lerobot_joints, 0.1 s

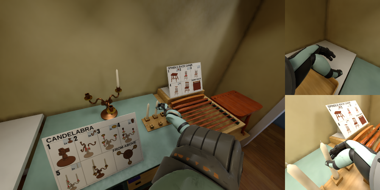R joints -20 32 29 92 16 -28 111, 326 -663 132, 87 -2 -50, -2 -100 -1, 12, tips 13 26 104, 20 50 105, 6 50 105. L joints 33 69 -26 114 64 -50 108, 541 242 343, 33 -72 -61, -91 -42 1, 41, tips 13 -12 104, 20 -66 105, 5 -66 105. Torso joints 323. Base. Head -54 35. Camera 70 -72 708, 45 -66 -60, -81 -59 4
{"right_j1.pos": -20.4, "right_j2.pos": 31.8, "right_j3.pos": 29.4, "right_j4.pos": 92.5, "right_j5.pos": 16.1, "right_j6.pos": -28.3, "right_j7.pos": 111.4, "right_grip.pos": 15, "right_thumb_x.pos": 12.8, "right_thumb_y.pos": 26.1, "right_thumb_z.pos": 104.4, "right_index_x.pos": 19.9, "right_index_y.pos": 50.4, "right_index_z.pos": 105.1, "right_middle_x.pos": 5.5, "right_middle_y.pos": 50.3, "right_middle_z.pos": 104.8, "left_j1.pos": 32.9, "left_j2.pos": 69.0, "left_j3.pos": -26.3, "left_j4.pos": 113.6, "left_j5.pos": 63.9, "left_j6.pos": -50.1, "left_j7.pos": 107.9, "left_grip.pos": 51, "left_thumb_x.pos": 13.3, "left_thumb_y.pos": -12.2, "left_thumb_z.pos": 104.1, "left_index_x.pos": 20.5, "left_index_y.pos": -66.1, "left_index_z.pos": 105.0, "left_middle_x.pos": 5.3, "left_middle_y.pos": -66.5, "left_middle_z.pos": 105.2, "t1.pos": 322.9, "forward.pos": 0.0, "left.pos": 0.0, "turn_left.pos": 0.0, "pan.pos": -54.0, "tilt.pos": 34.9}

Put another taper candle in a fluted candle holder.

{"right_j1.pos": -21.0, "right_j2.pos": 32.5, "right_j3.pos": 29.9, "right_j4.pos": 94.5, "right_j5.pos": 17.7, "right_j6.pos": -30.5, "right_j7.pos": 112.0, "right_grip.pos": 0, "right_thumb_x.pos": 13.8, "right_thumb_y.pos": 36.2, "right_thumb_z.pos": 101.8, "right_index_x.pos": 19.0, "right_index_y.pos": 44.8, "right_index_z.pos": 103.2, "right_middle_x.pos": 5.3, "right_middle_y.pos": 46.5, "right_middle_z.pos": 103.1, "left_j1.pos": 32.9, "left_j2.pos": 69.0, "left_j3.pos": -26.3, "left_j4.pos": 113.6, "left_j5.pos": 63.9, "left_j6.pos": -50.1, "left_j7.pos": 107.9, "left_grip.pos": 51, "left_thumb_x.pos": 13.6, "left_thumb_y.pos": -12.1, "left_thumb_z.pos": 104.0, "left_index_x.pos": 20.5, "left_index_y.pos": -66.1, "left_index_z.pos": 104.9, "left_middle_x.pos": 5.3, "left_middle_y.pos": -66.4, "left_middle_z.pos": 105.2, "t1.pos": 322.9, "forward.pos": 0.0, "left.pos": 0.0, "turn_left.pos": 0.0, "pan.pos": -54.0, "tilt.pos": 34.9}
